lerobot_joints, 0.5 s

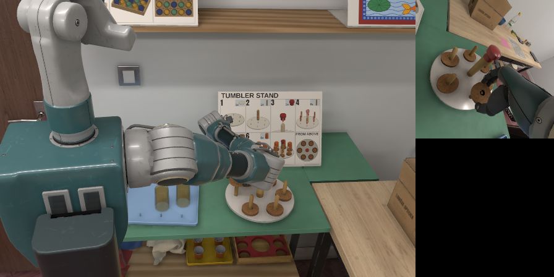R joints 37 50 -45 77 39 -114 142, 457 -444 994, -3 0 -100, -64 -77 2, 50, tips 15 13 124, 24 78 126, 6 78 125, -10 43 56, -22 42 51. Torso joints 917. Base. Camera -535 -111 1867, 81 -18 -56, -19 -98 4
{"j1.pos": 36.6, "j2.pos": 50.5, "j3.pos": -45.4, "j4.pos": 76.7, "j5.pos": 38.7, "j6.pos": -113.8, "j7.pos": 141.8, "grip.pos": 52, "thumb_x.pos": 15.1, "thumb_y.pos": 13.1, "thumb_z.pos": 124.3, "index_x.pos": 23.7, "index_y.pos": 77.6, "index_z.pos": 125.5, "middle_x.pos": 5.9, "middle_y.pos": 78.3, "middle_z.pos": 125.4, "ring_x.pos": -9.8, "ring_y.pos": 42.8, "ring_z.pos": 55.9, "little_x.pos": -21.7, "little_y.pos": 41.6, "little_z.pos": 51.0, "t1.pos": 917.5, "forward.pos": 0.0, "left.pos": 0.0, "turn_left.pos": 0.0}

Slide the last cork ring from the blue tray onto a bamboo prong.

{"j1.pos": 34.6, "j2.pos": 45.5, "j3.pos": -46.8, "j4.pos": 67.6, "j5.pos": 35.1, "j6.pos": -106.1, "j7.pos": 141.1, "grip.pos": 36, "thumb_x.pos": 15.9, "thumb_y.pos": 26.7, "thumb_z.pos": 122.6, "index_x.pos": 22.8, "index_y.pos": 70.1, "index_z.pos": 124.6, "middle_x.pos": 5.9, "middle_y.pos": 71.0, "middle_z.pos": 123.4, "ring_x.pos": -10.0, "ring_y.pos": 43.0, "ring_z.pos": 55.8, "little_x.pos": -21.4, "little_y.pos": 41.6, "little_z.pos": 51.0, "t1.pos": 917.5, "forward.pos": 0.1, "left.pos": 0.0, "turn_left.pos": 0.0}
